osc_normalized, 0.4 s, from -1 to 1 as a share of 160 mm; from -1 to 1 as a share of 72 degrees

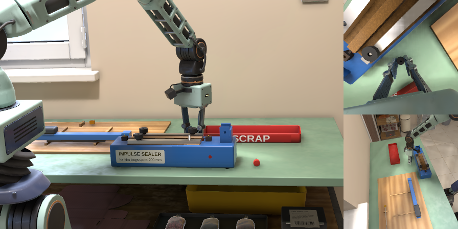R 483 -395 24, 0 1 -100, 44 90 1, 24. Base. Camera -1110 -613 504, 96 17 -23, 16 -99 -5

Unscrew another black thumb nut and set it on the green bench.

[-0.001, 0.000, 0.037, 0.000, 0.000, 0.000, 0.52, 0.000, 0.000, 0.000]
